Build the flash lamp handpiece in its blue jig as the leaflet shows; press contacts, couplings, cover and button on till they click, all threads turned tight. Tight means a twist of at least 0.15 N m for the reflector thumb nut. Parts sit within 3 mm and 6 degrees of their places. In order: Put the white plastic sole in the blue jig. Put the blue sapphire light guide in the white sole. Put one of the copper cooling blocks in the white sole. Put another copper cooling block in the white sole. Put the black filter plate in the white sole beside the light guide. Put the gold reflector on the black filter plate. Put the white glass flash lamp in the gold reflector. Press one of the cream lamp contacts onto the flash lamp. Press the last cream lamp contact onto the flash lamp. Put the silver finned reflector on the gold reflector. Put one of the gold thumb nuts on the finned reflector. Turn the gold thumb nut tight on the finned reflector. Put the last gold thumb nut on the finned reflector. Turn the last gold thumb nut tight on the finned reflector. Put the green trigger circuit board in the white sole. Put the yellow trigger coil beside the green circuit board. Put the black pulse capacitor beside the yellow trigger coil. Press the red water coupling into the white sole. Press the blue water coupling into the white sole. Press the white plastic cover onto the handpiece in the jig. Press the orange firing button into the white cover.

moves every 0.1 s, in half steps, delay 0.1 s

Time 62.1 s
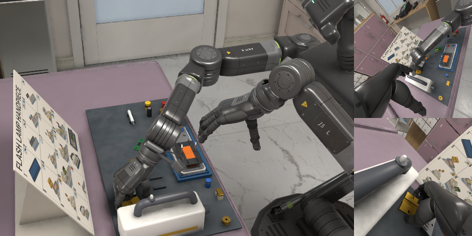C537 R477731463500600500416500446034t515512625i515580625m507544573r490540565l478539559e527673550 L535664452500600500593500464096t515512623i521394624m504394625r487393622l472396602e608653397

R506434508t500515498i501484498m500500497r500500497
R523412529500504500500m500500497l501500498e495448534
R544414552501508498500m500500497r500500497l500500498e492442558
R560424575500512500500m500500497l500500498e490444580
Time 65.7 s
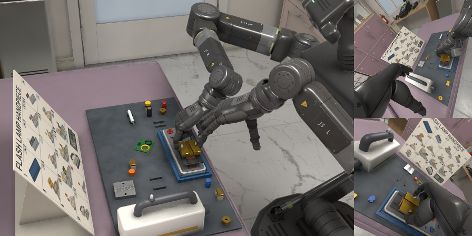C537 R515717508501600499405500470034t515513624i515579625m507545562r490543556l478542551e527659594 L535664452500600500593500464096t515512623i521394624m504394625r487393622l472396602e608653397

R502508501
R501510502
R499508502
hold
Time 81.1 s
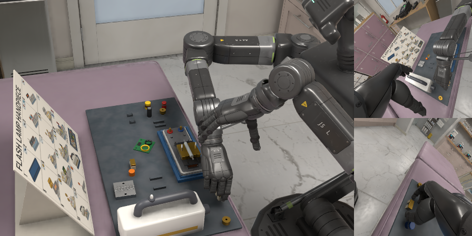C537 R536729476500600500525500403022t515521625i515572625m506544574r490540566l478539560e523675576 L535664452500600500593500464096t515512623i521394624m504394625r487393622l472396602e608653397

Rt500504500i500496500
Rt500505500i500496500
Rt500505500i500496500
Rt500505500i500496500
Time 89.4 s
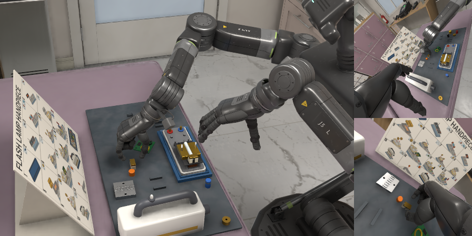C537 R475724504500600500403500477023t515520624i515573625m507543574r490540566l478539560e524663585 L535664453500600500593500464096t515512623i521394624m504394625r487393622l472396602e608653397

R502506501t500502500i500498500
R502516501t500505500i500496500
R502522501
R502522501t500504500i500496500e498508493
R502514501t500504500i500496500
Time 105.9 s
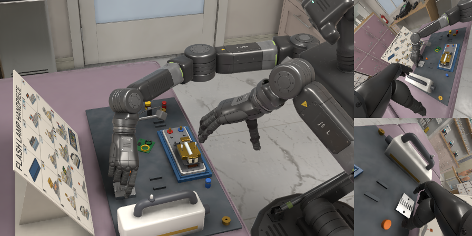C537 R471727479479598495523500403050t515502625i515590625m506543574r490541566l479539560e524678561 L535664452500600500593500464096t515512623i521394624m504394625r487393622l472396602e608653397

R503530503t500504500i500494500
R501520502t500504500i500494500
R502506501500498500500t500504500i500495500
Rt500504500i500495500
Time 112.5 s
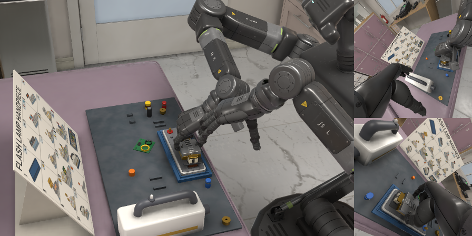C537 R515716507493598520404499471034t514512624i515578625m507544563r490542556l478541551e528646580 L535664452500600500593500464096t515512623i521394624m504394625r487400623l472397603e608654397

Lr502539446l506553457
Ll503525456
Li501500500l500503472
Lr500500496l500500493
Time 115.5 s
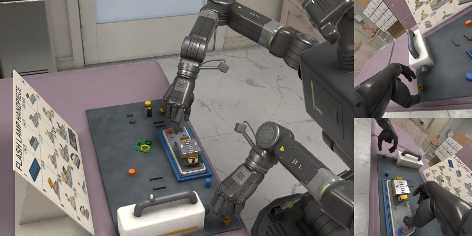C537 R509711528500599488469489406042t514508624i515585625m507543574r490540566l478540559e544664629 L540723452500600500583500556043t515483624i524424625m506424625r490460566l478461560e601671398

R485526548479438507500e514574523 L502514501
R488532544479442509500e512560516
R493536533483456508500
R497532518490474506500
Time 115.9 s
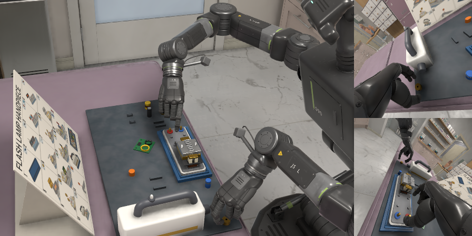C537 R506717536502597475506475403042t514508624i515585625m507543574r490540566l479540559e547675633 L540725452500600500583500556043t515483624i524424625m506424625r490460566l478461560e601672398

R500518506496488501500
hold
hold
hold
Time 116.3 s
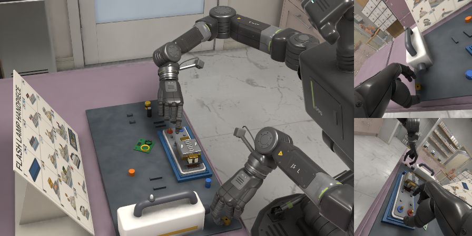C537 R506720537503596473512473404042t514508624i515585625m507543574r490540566l479540559e547677633 L540725452500600500583500556043t515483624i524424625m506424625r490460566l478461560e601672398

hold
Rt500502500i500498500 L500508500t500497500i500502500m500502500
Rt500507500i500492500 L498516499499498502500t500495500i500505500m500505500
Rt500511500i500488500 L498526499t500495500i500505500
Rt500511500i500488500 L500528500t500496500i500505500m500505500
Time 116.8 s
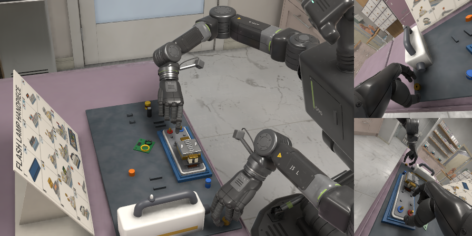C537 R506720537503596474511473404032t514513624i515578625m507543574r490540566l479540559e547677633 L539728452500600500583500556035t515479624i524428625m506428625r490460566l478461560e601674398

R502498501t500510500i500488500 L502520499t500496500i500505500m500505500
Rt501509500i501487500 L502508499i500505500m500505500
Rt501509500i501489500 Lt500496500i500505500m500505500
Rt501510500i501494500 L502498501t500496500i500505500m500505500
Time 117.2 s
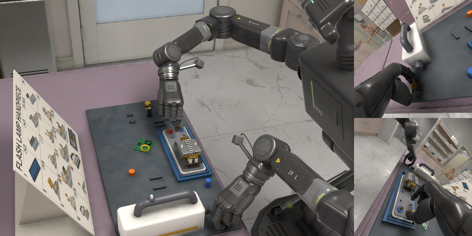C537 R506720537503596474512473404013t515525624i516563626m507543574r490540566l479540559e547677633 L539731452500600500583500556026t515475624i524434626m506434625r490460566l478461560e601675398

Rt500502499i500496499 Lt500496500i500505500m501505500
Rt500507498i501491497m500500498r500500499l500500499 Lt500496500i500506500m501505500
Rt500503500i500499500m499500500r500500501l500499500 Lt499496500i500506500m500505500
R502500499t500502500i500499500r500499500 Lt499496500i500506500m500501500
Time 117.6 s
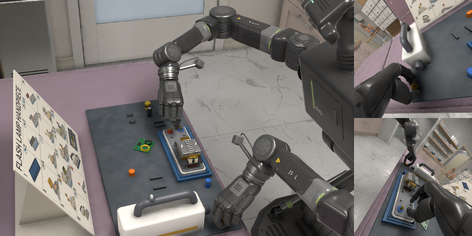C537 R506720537503596474512473404002t515532623i516556624m506543573r490540565l479539559e547677633 L539731452500600500583500556016t515471625i524440626m507439626r490460566l478461560e600675398

R502508499t501507498i501495498m500500498r500500498l500500499 Lt500496499i499502499m500502499r500500499
R502516501t500499500i500502500m500500501r500501500l500500501 L502492501t501489497i499504498m500505498r500500497l501500498
R502520501t500504499i500497499m501500500r500501500l500501500 L502466501t502485495i498506497m499507496e498478501
R502518501t501508498i501493498m500500498r500501498l500501498 L500434508t502488497i499505498m499506498r500500497l501499497e492462506
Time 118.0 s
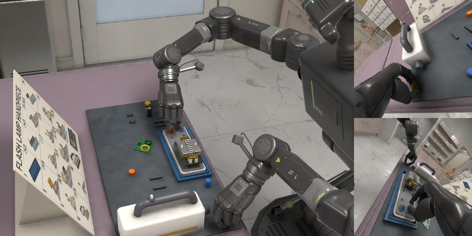C537 R506723537503596474511473404000t516534623i516556624m506543574r490541565l479539559e547678633 L539729452500600500583500556014t515469624i524441626m506440625r490460564l479461558e600674398

R502516501t501514496i502487496r500500497l501500497 L491416533500502500500t502487496i499508497m499508497r500500497e469454522
R502512501t499496502i499507502m500500501r500499501l500499501 L482416564r500500497l501500498e443456542
Rr500500502 L472426592t501487496m500507497r500500497l500500498e418458564
R502508499502500501500t499491503r500500502l500500502 L466436607500502500500t501486496r500500497l500500498e408462584
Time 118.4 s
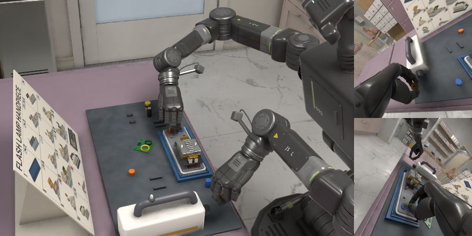C537 R506724537503596473512473404000t516541622i516557625m506543573r490540565l479539559e547678632 L536713463500600500583500556013t516469624i524441625m506441625r490460561l479460555e591665405

Rt499489503r500500501 L462450616l500500498e412456594
Rt499488503 L460460620500504500500t501484495i498509497m500507497r500499497l500499498e424444603
Rt498486504 L462478620t501483495m500508497l500499498e430458609
Rt498485504 L465494619l500499498e437482607
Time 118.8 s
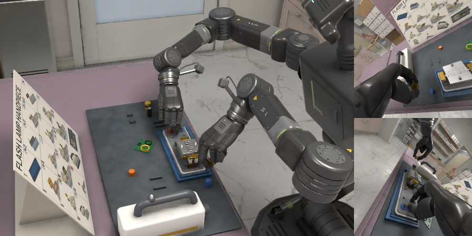C537 R506724537502596474512474404000t516540622i516560625m507543574r490540566l479539559e546678632 L528705487500600499584500554013t515469624i525442625m506441625r490459558l478459553e574655425

R502510501t498484504 L468506609502502501500r500499499l500499498e445504601
Rt498483504 L472508594e459508586
Rt497482504 L479508569e474508565
Rt496481504 L486510550r499499499e482506549
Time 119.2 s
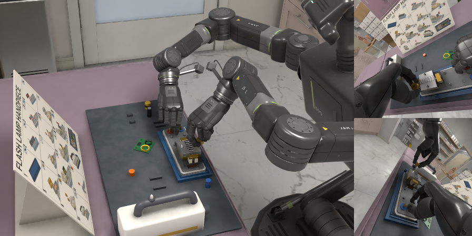C537 R506724536503596474511473404000t517539623i516560625m507543574r490540566l479539559e546678632 L522707506500600500585500553012t515469624i525442625m506441626r490459557l478458551e565656443

Rt496480503 L492506527
Rt496479503
Rt496478503
Rt496477503
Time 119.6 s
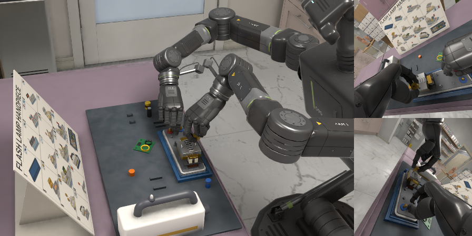C537 R506724536503596474511473404000t516538623i516560625m507543574r490540566l479539559e546679632 L520708510500600500585500553012t515469624i525442625m506441626r490458556l478458551e564657447

Rt496477503 L500498500500502500500
Rt496476503 L500498500
hold
Rt496476503
L501498498498500499500
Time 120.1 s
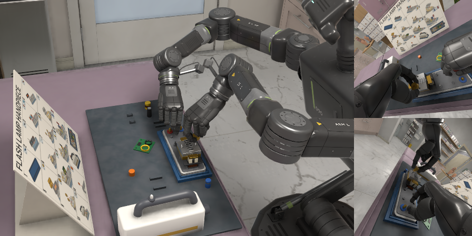C537 R506724536503596474511473404001t515535623i516560625m507543574r490540566l479539559e546678632 L520708510500600500585500553012t515469624i525442625m506441626r490458556l478458551e564657447

Rt496476503 L501500498494500498500
L501502498494500498500
Rt496476503 L500506500496500499500
L500508500
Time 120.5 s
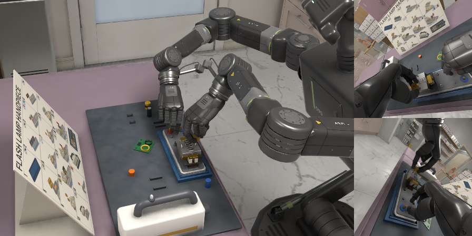C537 R506723536502596474511473404003t515534624i516560625m507543574r490540566l479539559e546678632 L520709509501600497585501553012t515469624i525442625m506441626r490458556l478458551e564657448

L500510500
L501508498
L501508498
L501508498
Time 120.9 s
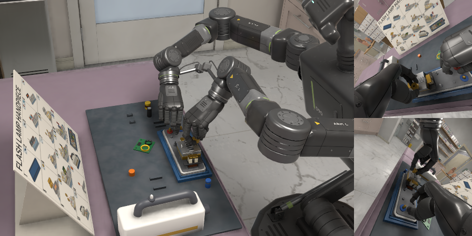C537 R506723536502596474511473404003t515533624i516560625m507543574r490540566l479539559e546678632 L520711509501600497585501553012t515469624i525442625m506441626r490458556l478458551e563658448

L502508501
L502506501
hold
R500498500500500500500 L500498500
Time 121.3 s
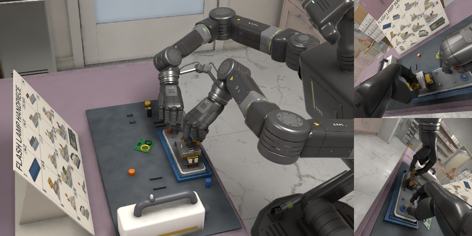C537 R506723536502596474511474404004t515533625i516560625m507543574r490540566l479539559e546678632 L520712509501600497585501553012t515469624i525442625m506441625r490458556l478458551e563659448

hold
Lt503483494i497510497m500508496r500499500
Rt499489500 L502498499
Rt500492500
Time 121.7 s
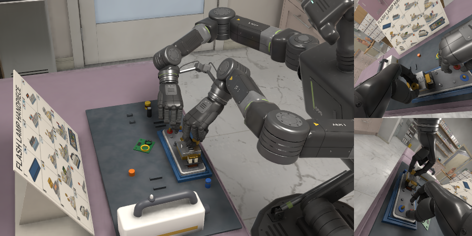C537 R506722536502596473511473404014t513522626i516560625m507543574r490540566l479539559e546678632 L520712509501600497585501553013t515469624i524442625m506442625r490457556l478458551e563658448

Rt500495500
Rt500497500 Lt502481494
R504508501t501499500 L502500501500534500500t503473490i497513495m499512494
R504510499t501501500 L502500501500582500500t504472489i497514494m499513494
R504512499t502503500 L502500499500618500500e536512400
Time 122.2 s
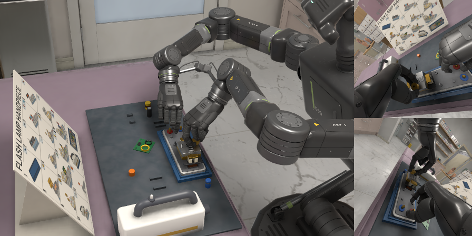C537 R506722537502596474511473404013t513524626i516560625m507543574r490540566l479539559e546678632 L520712509501600496592501540012t515469624i523442626m506442625r490457556l478458551e565659442

R503514497t502504500 L502500499500626500500
Rt502506500 L502500499500618500500t503472489e540512418
R505514497t502506500 L502500499502604501500i497515494e535490441
Rt502505500 L502498499502594501500e527482462
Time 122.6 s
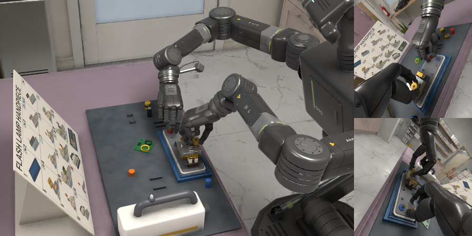C537 R506723537502597474511474404009t514528625i516560625m507543574r490540566l479539559e546678632 L520712509498600496595500468012t517468624i523442625m506442625r490457556l478458551e571661428

Rt502504500 L502498499502590501500
L501498498502588499500
L501498498501586498500
Rt502499500 L501498498500590500500t501472489
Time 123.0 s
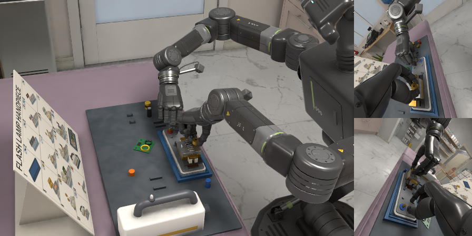C537 R506723537502596474511474404001t515535625i516560625m507543574r490540566l479539559e546678632 L520712510497600499558501418012t517469624i523441626m506442625r490457556l478458551e575662423

Rt502498500 L502498499499594502500
Rt502497500 L502500499500602500500e466540557
Rt501496500 L501498498500614500500
Rt501495501 L501498498500624500500t499473489
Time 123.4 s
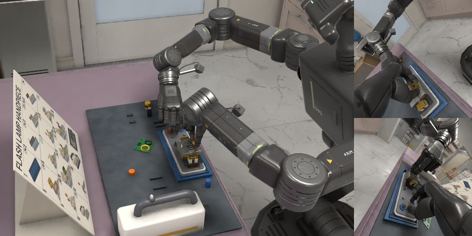C537 R506724536502596474511474404000t515536624i516560625m507543574r490540566l479539559e546679632 L520712509497600501488501401012t518468624i523441626m506443625r490457556l478458551e567674433

L502500499500630500500e454490628
Rt501495501 L502498499500610500500e467462619
Rt501494501 L502498499498566501500
Rt501494502 L502498499498524501500
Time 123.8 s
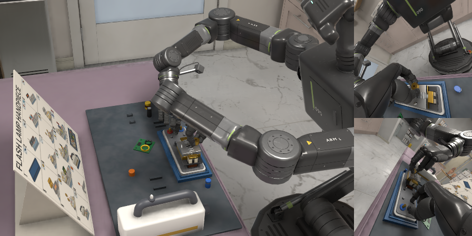C537 R506724536502596473511473404001t515536623i516560625m507543574r490540566l479539559e546678632 L520712510499600504421502439012t517468624i523441626m506442625r490457556l478458551e561670453

Rt501494502
Rt501493502 Lt498473489
Lt498477491i498514495m500510495
R502508499t501493502 L501498498500488500500t499490497i499506498m500504498
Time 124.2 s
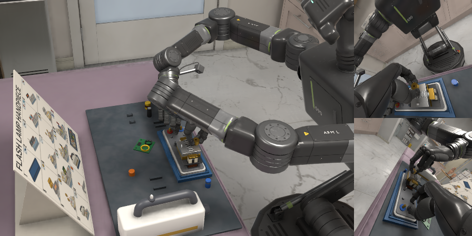C537 R506724536502596473511473404001t515535624i516560625m507543574r490540566l479539559e546678632 L520712509499600503418501442012t517468624i523441626m506442625r490457556l478458551e561670454

R502512499 L501498498500470500500t501500500i500499500m499500500
R504514499t501492502 L501498498499436498500t501501500m500499500e516500436
R504516499 L501498498497402497500t501502500i499498500m500499500
R504518499t500491502 L501498496497382497500t500502500i499498500m500498500e541484391
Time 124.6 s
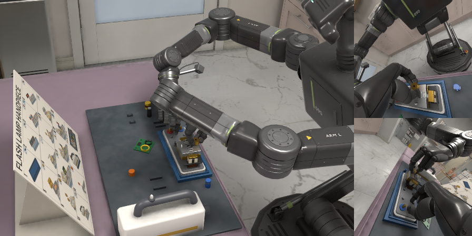C537 R506724536502596473511473404001t515536624i516560625m507543574r490540566l479539559e546679632 L520712510499600502439501421016t517470624i524439626m506440626r490457556l478458551e564670442

L501496496499376498500t501504500i499496500m500495500
L502496499501386498500t500505500i500494499m500493499r500502504l500501501e547448422
Rt500490502 L502498499502398501500t499502500i501496499m500494499r500501504l501502505e541426449
Rt500489503 L502498499502408501500t498499500m500497500r500502507l500502504
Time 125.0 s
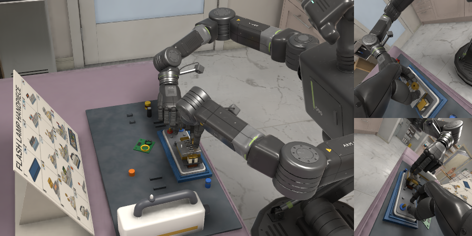C537 R506724536502596473511473404001t516536623i516560625m507543574r490540566l479539559e546679632 L520712509500600500515500401026t517475624i523434626m506434625r490458558l478459551e573660426

L502498499502416501500i501500500l501501506
L504496501502424501500i500501500m500501500r500501505e524404517
Rt500488503 L504496501500428500500r500500502l501501504
Rt499487502 L502496501500426500500r500500502l500500502
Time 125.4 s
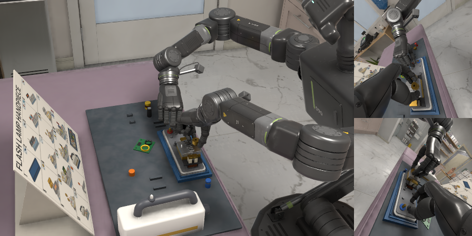C537 R506724536502596473511473404001t516536624i516560625m507543574r490540566l479539559e546679632 L520712509500600500566500424025t515473624i524433625m506433625r490460565l479460558e578641428

L502498501500426500500l500500501e504446545
L502500501500426500500e489494524
Rt499486503 L500500500500420500500e477516525
L500500500500402500500
